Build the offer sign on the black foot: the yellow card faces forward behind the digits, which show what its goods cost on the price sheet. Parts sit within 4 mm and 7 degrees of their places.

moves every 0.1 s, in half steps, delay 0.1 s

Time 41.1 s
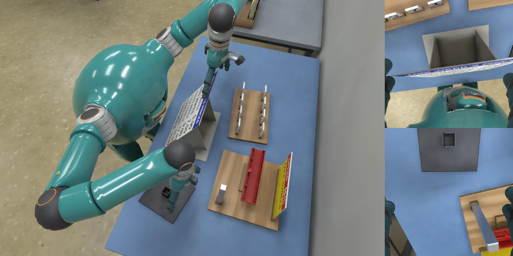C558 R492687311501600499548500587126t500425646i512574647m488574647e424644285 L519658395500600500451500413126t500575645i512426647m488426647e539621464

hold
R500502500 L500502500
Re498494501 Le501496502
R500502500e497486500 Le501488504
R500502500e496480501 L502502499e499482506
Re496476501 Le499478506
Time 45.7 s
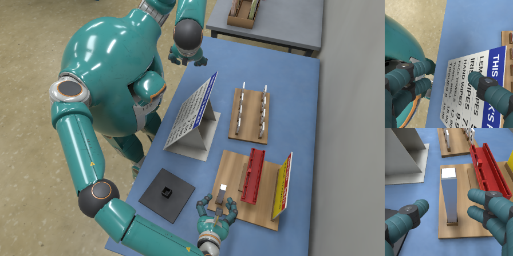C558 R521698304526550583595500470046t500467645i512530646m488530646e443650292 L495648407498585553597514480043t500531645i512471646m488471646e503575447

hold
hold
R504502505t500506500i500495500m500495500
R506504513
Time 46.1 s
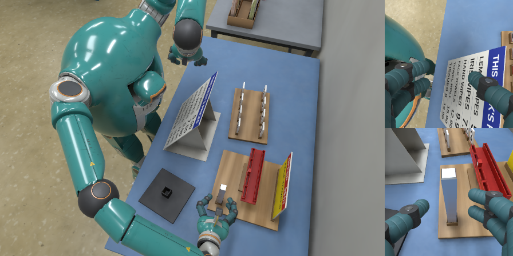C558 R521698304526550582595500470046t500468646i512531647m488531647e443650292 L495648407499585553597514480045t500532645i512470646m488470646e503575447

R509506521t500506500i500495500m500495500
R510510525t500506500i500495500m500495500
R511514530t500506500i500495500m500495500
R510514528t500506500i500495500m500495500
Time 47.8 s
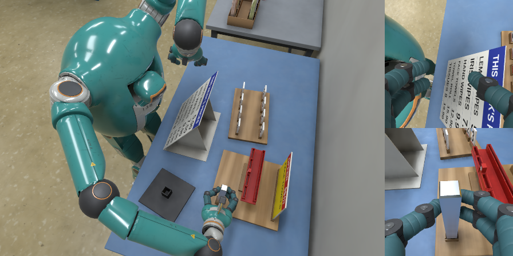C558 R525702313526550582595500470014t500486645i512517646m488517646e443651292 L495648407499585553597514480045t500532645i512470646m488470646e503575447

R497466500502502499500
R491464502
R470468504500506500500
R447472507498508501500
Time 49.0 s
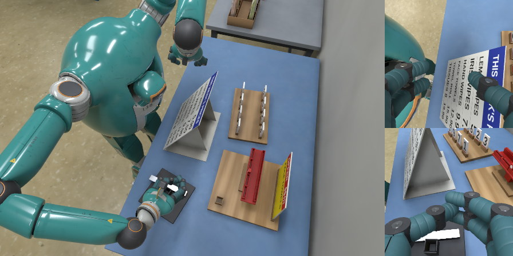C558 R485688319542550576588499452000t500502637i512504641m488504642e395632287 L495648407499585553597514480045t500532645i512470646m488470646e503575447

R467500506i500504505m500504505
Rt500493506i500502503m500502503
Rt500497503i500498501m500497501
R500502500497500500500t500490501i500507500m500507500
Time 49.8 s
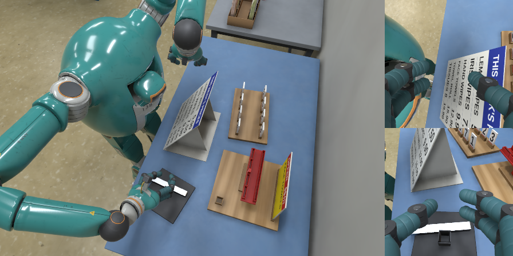C558 R477690321542556572589491455033t500474646i512524646m488524647e385629290 L495648407499585553597514480045t500532645i512470646m488470646e503575447

R487534518449464481500
R483534521447458481500
R483536521448454483500
R483536521449452487500
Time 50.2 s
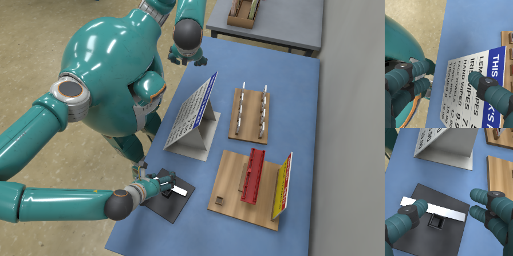C558 R474698324533575557594467490050t500466645i512533646m488533647e384628290 L495648407499585553597514480045t500532645i512470646m488470646e503575447

R486538521451450490500
R486538521453448492500
R485538520453446496500
R485538520456446499500
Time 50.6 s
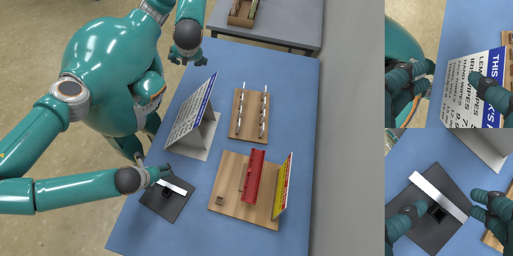C558 R470707328521591537586465537050t500466645i512533646m488533647e389628289 L495648407499585553597514480045t500532645i512470646m488470646e503575447

R487540518458442502500e564510487
R487540518459442507500e575512489
R490536516465444510500e579516491
R492534512470450511500e579518496
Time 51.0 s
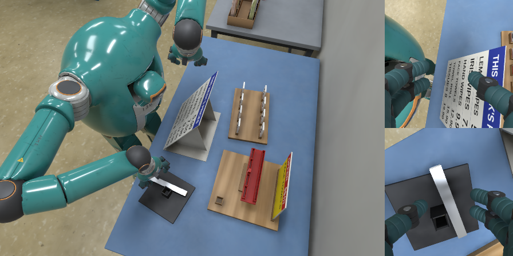C558 R467715332508599513562485577050t500466645i512533646m488533647e402631286 L495648407499585553597514480045t500532645i512470646m488470646e503575447

R493526508479464509500
R498514504487478506500
R498506501
hold
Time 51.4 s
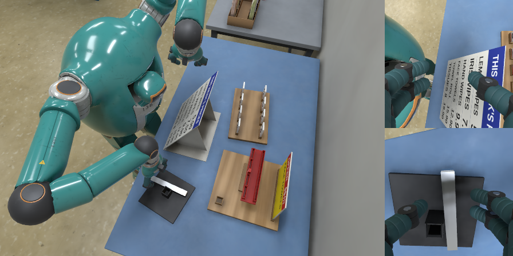C558 R466720333500600500543500591050t500466645i512533646m488533647e415634285 L496648407499585553597514480045t500532645i512470646m488470646e503575447

hold
hold
R503508500t500505500i500496500m500495500
R504518499
R506528498t500505500i500495500m500495500
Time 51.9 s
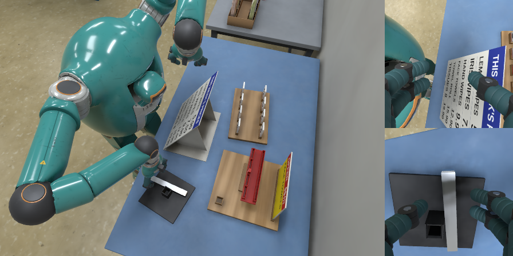C558 R466721333500600500543500590048t500467645i512532646m488532647e416634285 L495648407499585553597514480045t500532645i512470646m488470646e503575447

R506536498t500505500i500496500m500495500
R506540498t500505500i500496500m500495500
R502538499500498500500t500505500i500496500m500495500
R500530500t500505500i500496500m500495500
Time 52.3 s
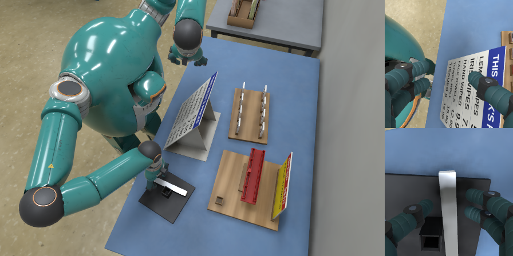C558 R468728332500600500543500590036t500473645i512527646m488526647e418639285 L495648407499585553597514480045t500532645i512470646m488470646e503575447

R500520500t500505500i500496500m500495500
R500510500t500505500i500496500m500495500
Rt500505500i500496500m500495500
Rt500505500i500496501
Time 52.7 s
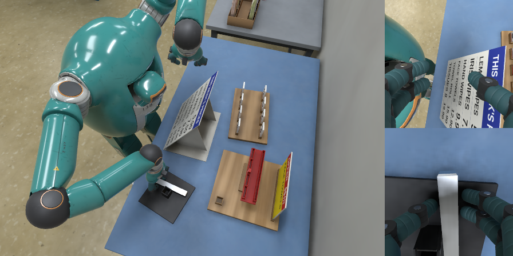C558 R468732332500600500542500591027t500478646i512523646m488521647e420642285 L495648407499585553597514480045t500532645i512470646m488470646e503575447

Rt500506500i500496501m500494500
Rt500506499i500495500m500494499
Rt500507499i500494499m500493499
Rt500507499i500494499m500494499
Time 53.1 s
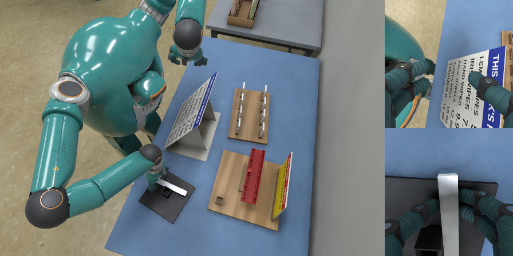C558 R468732332500600500542500591020t500481646i512518647m488518647e420642285 L495648407499585553597514480045t500532645i512470646m488470646e503575447

Rt500503499i500499499m500498499
Rt500514494i500491497m500490496
Rt500526487i500483493m500481492
R501502502t500533481i500476489m500475488
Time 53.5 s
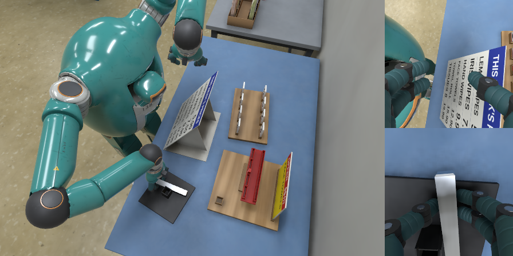C558 R468732332500600499542501591017t500482646i512515646m488516647e420642285 L495648407499585553597514480045t500532645i512470646m488470646e503575447

R501488502
R501472502502502499500
R500464500505508496500t500530483i500476489
R499464498513516494500m500475488
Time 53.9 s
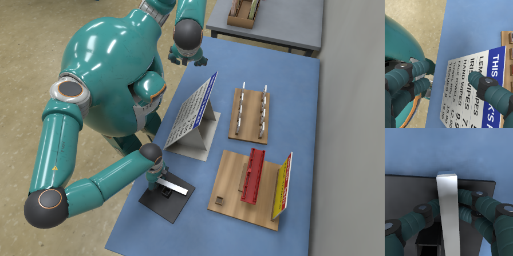C558 R468730332500600500543500591014t500485645i512515646m488515646e419640285 L496648407499585553597514480045t500532645i512470646m488470646e503575447

R500462497523524490500
R499462496528534488500
R499464496533538489500
R498466494537540491500
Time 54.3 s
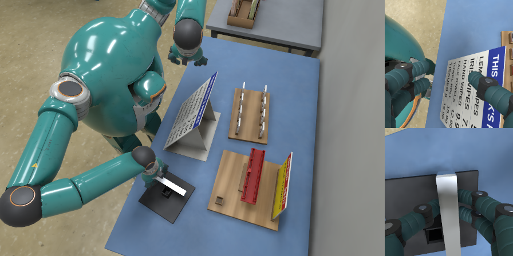C558 R468722332508599514557484581014t500485645i512515646m488516646e406635285 L496648407499585553597514480045t500532645i512470646m488470646e503575447

R501464494537538491500
R502464493538538493500
R502466493540536496500
R501468492542536498500
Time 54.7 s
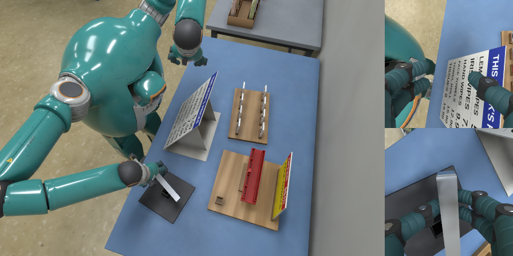C558 R468714332521591536574461554014t500484645i512515646m488515646e391631287 L495648407499585553597514480045t500532645i512470646m488470646e503575447

R503468490541534500500
R503468490542532502500
R504470489544530504500
R504472489545528505500
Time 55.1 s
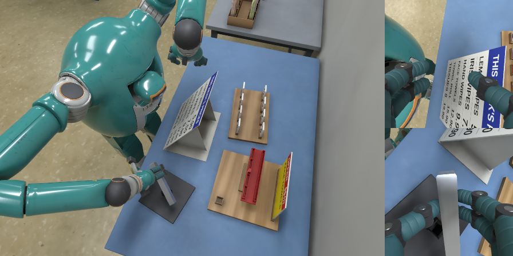C558 R468707331531579553583450525014t500485645i512515646m488515646e383629290 L495648407499585553597514480045t500532645i512470646m488470646e503575447

R506472488547526508500
R507472487549524510500
R509474485549522510500
R511476481547520511500
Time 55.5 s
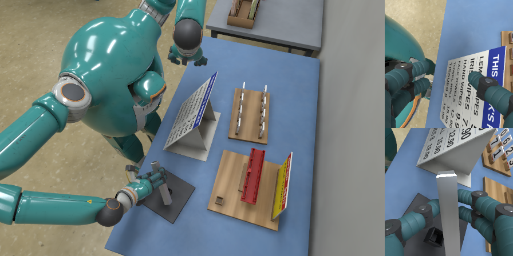C558 R470700328542556571587453486014t500485645i512515646m488515646e381629291 L495648407499585553597514480045t500532645i512470646m488470646e503575447

R513480477548518513500
R514484476551514513500
R517488476551512513500e534522485
R515490478550510514500e537526486
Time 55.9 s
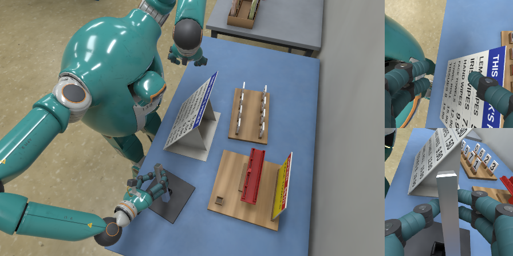C558 R473694324548532582587471460014t500485645i512515646m488515646e384634289 L495648407499585553597514480045t500532645i512470646m488470646e503575447

R513494482547508514500
R509506485545506515500
R507504489533502509500
R502508496522500505500
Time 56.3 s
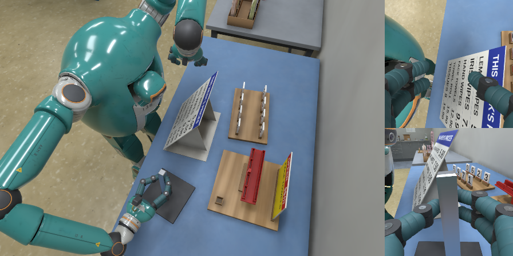C558 R476693320551507586586496449014t500485645i512515646m488515646e391640286 L496648407499585553597514480045t500532645i512470646m488470646e503575447

R500506500
R500502500503502500500
hold
hold
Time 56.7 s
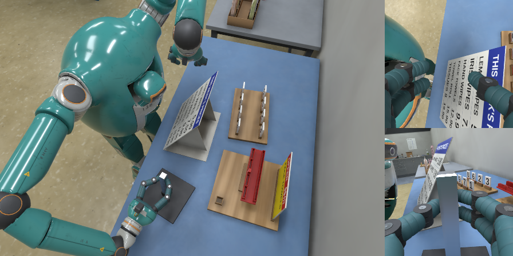C558 R476694319551499586586504449014t500485645i512515646m488515646e394643285 L495648407499585553597514480045t500532645i512470646m488470646e503575447

R500502503500502500500
R499504506499504498500
R499508508499504498500t500529484i500476488m500474487
R496510508499504498500
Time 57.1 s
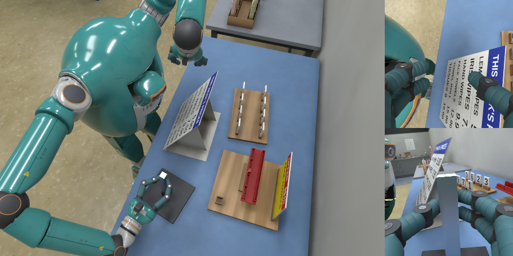C558 R476694319553499585585503447014t500485645i512515646m488515646e393643285 L496648407499585553597514480045t500532645i512470646m488470646e503575447

R498514504500504500500
R500516500
R501522502
R498526501
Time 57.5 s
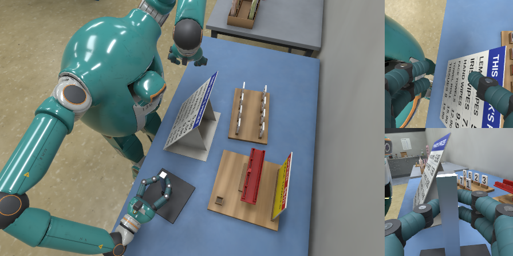C558 R476697320555499584584503445014t500484645i512515646m488515646e393644285 L495648407499585553597514480045t500532645i512470646m488470646e503575447

R498534501
R500536500
R500532500
R500522500
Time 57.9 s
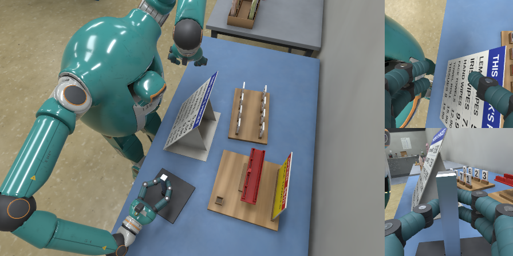C558 R476703320555499584584503445014t500484645i512515646m488515646e395648285 L495648407499585553597514480045t500532645i512470646m488470646e503575447

hold
R500504500
R500504500498500501500
hold
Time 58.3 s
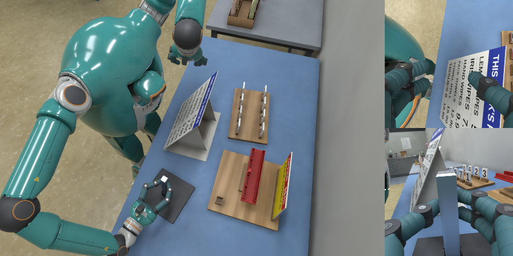C558 R476706320555498584584502445014t500484645i512515646m488515646e396650285 L495648407499585553597514480045t500532645i512470646m488470646e503575447

Rt500523489i500482492m500480491 L503500500t500496500i500504500m500504500
Rt500508497i500493498m500493498 L515504503498500501500t500495500i500505500m500505500
R499504498t500499500i500501500m500501500 L532510508496500501500
R499504498t500498500i500502500m500502500 L556518516493498501500t500495500i500505500m500505500
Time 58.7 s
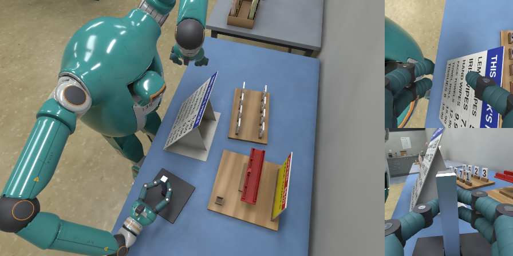C558 R476706320555499584584502445015t500483645i512515646m488516646e396650285 L498648408498585552597515480038t500528645i512473646m488473646e504575448

R498504497t500498500i500503500m500503500 L579524522489498499500t500499500i500500501m500500501
R493502488t500497500i500504500m500504500 L595528526487500500500t500492498i500506499m500506499
R487500480t500487500i500512500m500512500 L601530527487500500500t500498500i500503500m500503500
R482498474499500498500t500480500i500520500m500519500 L602532529487498500500t500492498i500507498m500507498
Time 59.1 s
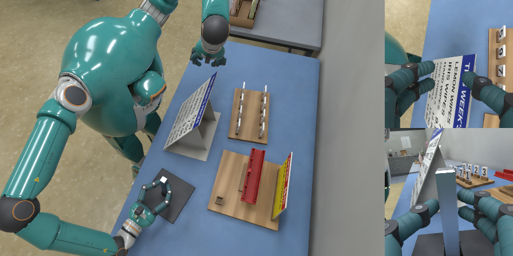C558 R474707319555499584584502445023t500479645i512519646m488520647e396650285 L515654412497589545597513479028t500523644i512477646m488477646e512579456

R483492472495500497500t500475500i500525500m500525500 L599534528487498500500t500502501i500500501m500499500e535526544
R488474479483500488500i500520500m500519500 L599534528486500498500t500502501i500499501m500499501
R493454488469498481500 L601536530486500498500i500498501m500498501
R495436491455494472500t500496500 L600538533487498500500
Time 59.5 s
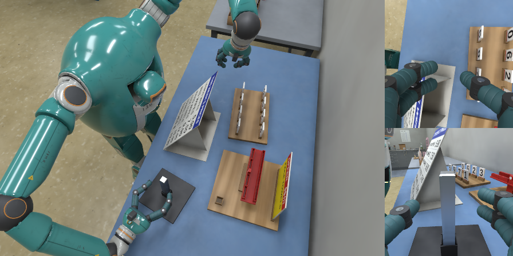C558 R471703314555504584583492445073t500454646i512544647m488544647e393647285 L537661418497593536597511479027t500522645i512479647m488478646e521585466

R497422490444492465500 L597538532487498500500
R507428489440488460500m500501500 L597540532486500498500e537550540
R521442491440484460500 L596542534486500498500e537554537
R543466494440480463500 L592546539487498500500
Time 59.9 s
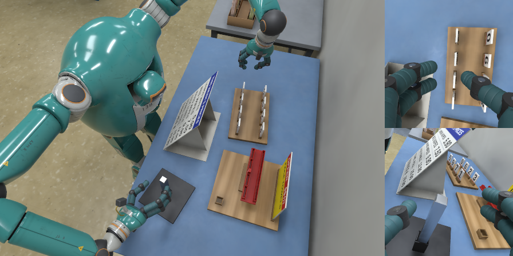C558 R472689312553524581579452463077t500452646i512547647m488546647e384634289 L558669425496597526597510479028t500523645i512478647m488478647e529595474

R561484493440478463500 L589552541487498500500
R574500497444474465500 L578562540486498498500
R582508496443470466500 L565576540484498500500
R584510497444468468500 L550588534484500500500
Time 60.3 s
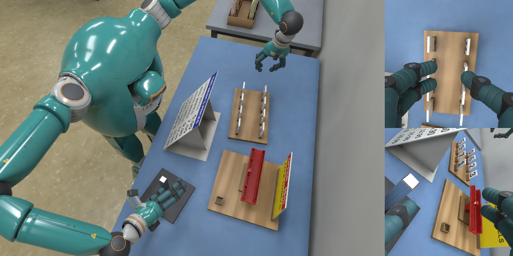C558 R485686310548545575565424504078t500452646i512547647m488546647e388633288 L576682433495599516598508480028t500523645i512478647m488478647e535605481

R584510497445466470500e575506489 L538598526484500500500
R586512498446462471500e583502492 L524598517487498500500
R586512498446458474500 L513594513487498500500e515540509
R584512497447456476500 L505570506490498500500
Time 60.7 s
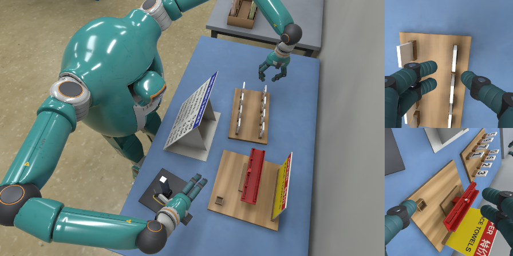C558 R503689310541564565539423550078t500452646i512547647m488546647e405635285 L584703438494600506598507480028t500523645i512478647m488478647e539616485

R584510497449454477500 L501544502
R582514504451452480500 L499522498497500500500
R580514511452448482500
R576514521455446485500
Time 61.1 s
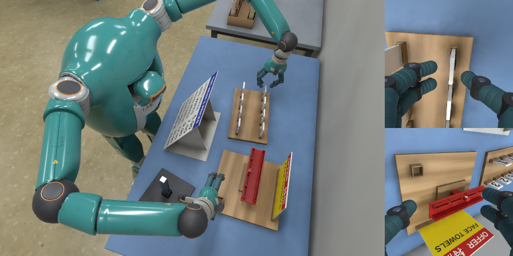C558 R521692309532580551504445584078t500452646i512547647m488546647e426636287 L584711438494600502598507480028t500523645i512478647m488478647e541621485

R572516532456444486500
R569516545456442489500
R565516553458442492500
R563518557461440496500
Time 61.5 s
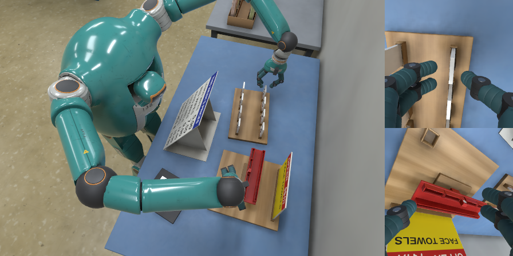C558 R535695315523590536467472590078t500452646i512547647m488546647e447636295 L584711438494600501598506480028t500523645i512478647m488478647e541621486

R563518557463438499500
R563518557466436502500
R562520555468436505500
R554524549469438506500
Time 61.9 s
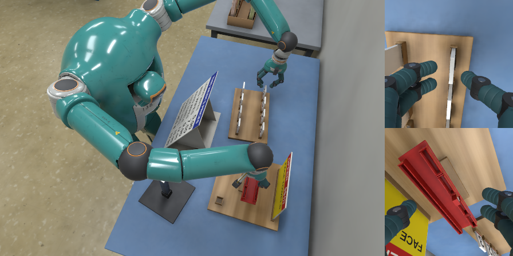C558 R548700327511598518428495570078t500452646i512547647m488546647e467636310 L584711438494600502598506480028t500523645i512478647m488478647e541621486

R544528539473442508500
R527528524481456508500
R514522512488474504500
R504510502494488502500
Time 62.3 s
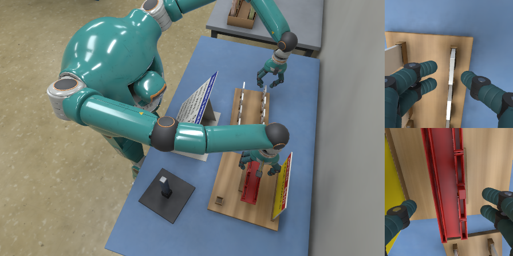C558 R557706336500600502406499533078t500452646i512547647m488546647e482641332 L584711438494600501598506480028t500523645i512478647m488478647e541621486

R500504500
hold
hold
R500506500500500497500t500505500i500495500m500495500 L503510500t500495500i500506500m500505500
R499514498 L504518499
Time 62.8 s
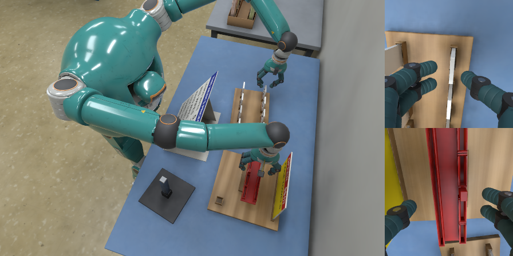C558 R557707336499600500405499530078t500452646i512547647m488546647e483643335 L584711438494600501598506480028t500523645i512478647m488478647e541621486

R499526498i500495500 L505528496499502498500t500495500i500506500m500505500
R497532500t500504500i500495500m500495500 L505534496t500495500i500506500m500505500
R498534501t500504500i500495500m500495500 L502532499t500495500i500506500m500505500
R500532500t500504500i500495500m500495500 L500522500t500495500i500506500m500505500
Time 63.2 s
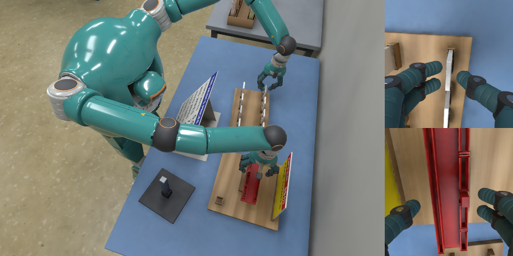C558 R557712336500600500405500530067t500457646i512541647m488541647e483645333 L585717437494600501598506479016t500517645i512485647m488484647e542624484

R500526500t500505500i500495500m500495500 L500510500t500495500i500506500m500505500
R499518498t500505500i500495500m500495500 Lt500495500i500506500m500505500
R500508500t500505500i500495500m500495500 Lt500495500i500506500m500505500
Rt500505500i500495500m500495500 Lt500501500i500501499m500505500
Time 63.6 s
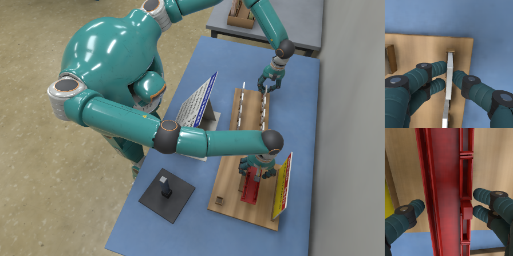C558 R557717335500600500405500530057t500462646i512536647m488536647e483648333 L585720437494600501598506479005t500512645i512491647m488489647e543625484

Rt500505500i500495500m500495500 Lt500498499i500504498m500501499
Rt500505500i500495500m500495500 L500502500t500486493i500512494m500509495
Rt500506499i500495499m500495499 Lt500475486i500521490m500517491
Rt500519494i500486496m500486496 Lt500468480i500527485m500524487
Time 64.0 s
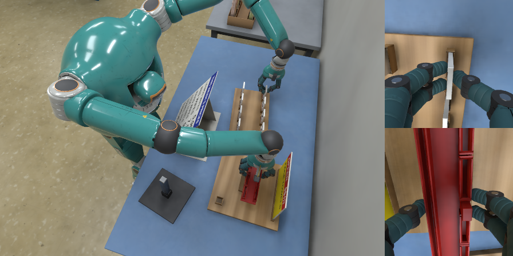C558 R557718336500600500405500530048t500467646i512532647m488532647e483648333 L585720437494600501598506479002t500511646i512492647m488492646e543625484

Rt500530489i500477493m500476493 Lt500470481
Rt500533487i500474492m500474492
R500498500t500533486i500473491m500473491 L500498500
R500484500t500533487 L500486500
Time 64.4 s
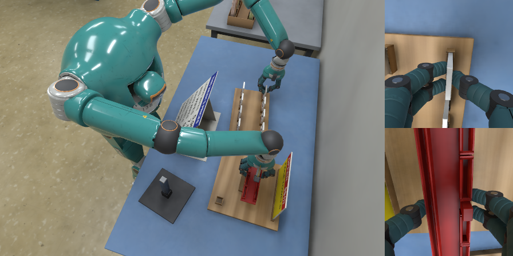C558 R557718336500600500405500530045t500469645i512531646m488531647e483648333 L585720437494600501598506479000t500509645i512493647m488492646e543625484

R500468500 L500470500
R500452500 L495450497
R497442500 L484436490500498500500
R492424496 L461430477500496500500
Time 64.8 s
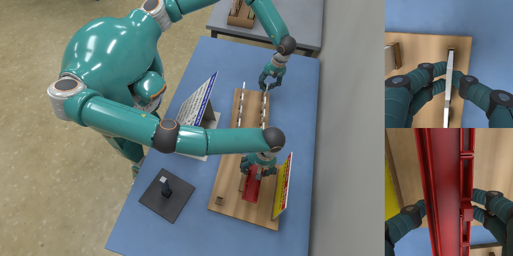C558 R557712335500600500405500530044t500470645i512531646m488531646e482645332 L585714437495600501598506479000t500509645i512493647m488492646e541622485

R483412491500504500500 L441430465501494502500e478450507
R463406483500506500500 L425436455501494502500e479450499
R446410474501506502500 L416444449501494502500e480456498
R430422466501506502500 L414452446500494500500e483460491
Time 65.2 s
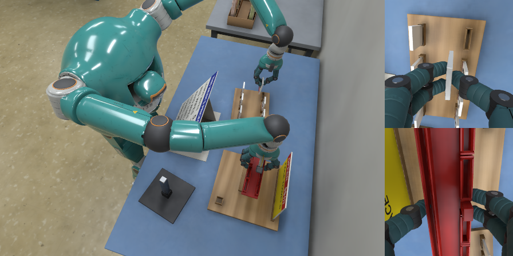C558 R553694334501600499405501532044t500470645i512531646m488531646e478633326 L573699430495600501598506483000t500509645i512493647m488492646e537612487

R421430465501506502500 L417454444500494500500
R415432468503506500500e421442433 L420450438
R408442474501506502500 L423450436500496503500
R404446482501506502500 L432446431500494503500
